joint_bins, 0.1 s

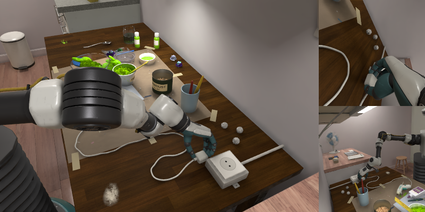R joints -41 115 96 43 -47 87, 465 -621 39, -25 -34 -91, 81 -59 0, 32, tips 16 23 124, 21 70 125, 4 71 126, -13 67 122, -28 67 109. Torso joints 228. Camera -38 -723 662, 68 35 -65, 47 -88 1

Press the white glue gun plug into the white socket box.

131 127 129 129 126 125 46 128 128 128 128 127 128 128 128 128 128 128 128 128 128 128 128
